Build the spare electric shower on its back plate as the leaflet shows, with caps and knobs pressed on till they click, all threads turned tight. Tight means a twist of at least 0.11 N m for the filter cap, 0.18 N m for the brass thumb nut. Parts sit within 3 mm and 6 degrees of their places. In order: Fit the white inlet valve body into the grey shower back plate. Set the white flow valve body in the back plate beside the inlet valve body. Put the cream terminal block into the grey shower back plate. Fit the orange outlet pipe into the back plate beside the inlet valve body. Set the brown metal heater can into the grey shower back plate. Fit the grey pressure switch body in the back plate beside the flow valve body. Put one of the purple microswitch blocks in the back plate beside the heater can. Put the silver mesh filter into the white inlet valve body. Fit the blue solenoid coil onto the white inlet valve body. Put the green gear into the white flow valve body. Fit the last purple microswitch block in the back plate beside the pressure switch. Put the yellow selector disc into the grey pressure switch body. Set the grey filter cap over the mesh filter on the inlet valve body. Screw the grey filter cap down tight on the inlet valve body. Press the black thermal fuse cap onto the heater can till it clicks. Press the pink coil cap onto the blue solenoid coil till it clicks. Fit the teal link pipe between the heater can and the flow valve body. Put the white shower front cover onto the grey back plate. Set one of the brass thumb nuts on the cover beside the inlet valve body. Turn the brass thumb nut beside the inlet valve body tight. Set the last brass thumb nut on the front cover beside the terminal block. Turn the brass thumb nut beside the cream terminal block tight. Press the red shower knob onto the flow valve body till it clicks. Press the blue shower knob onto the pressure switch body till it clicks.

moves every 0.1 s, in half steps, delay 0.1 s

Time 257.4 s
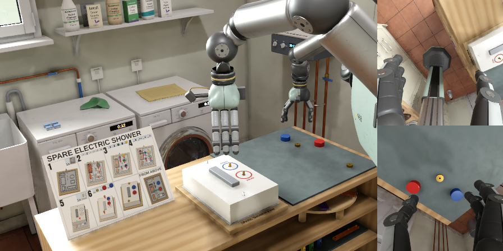C523 R609691705500600500403500523100t500443650i523578644m500561650r477578645e630580639 L515618507499600500504500600126t500576645i523426647m500426647r477426647e554530440

Ri500510492r500510492
Ri500508494
R504498499500502500500
R503494497501508502500
R500500496501518502500
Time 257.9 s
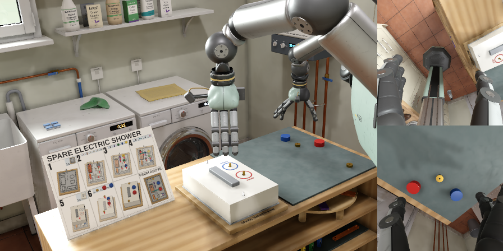C523 R609690705500600500403500524126t500425645i523603629m500573647r477602629e630580639 L515618506500600500504500600126t500576645i523426647m500426647r477426647e554530440

R500538494501530504500i500501499
R499578492502538506500t500503500m500498500
R500592494501530504500t500506500m500494500
R500582496503520501500t500509500m500491500
R499564496503510501500t500510500m500490500
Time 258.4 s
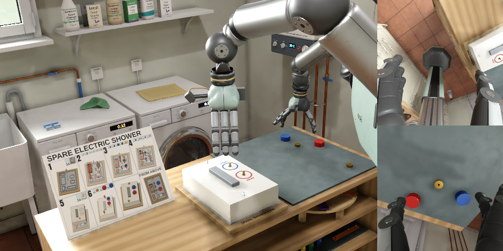C523 R608701704497600501411497546126t500426645i523601630m500572647r477602629e629588640 L515618506500600500504500600126t500576645i523426647m500426647r477426647e554530440

R501542497t500511500m500489500
R503520497t500509500m500489500
Rt500507500m500489500
Rt500506500m500489500 L503498497
Rt500506500m500488500
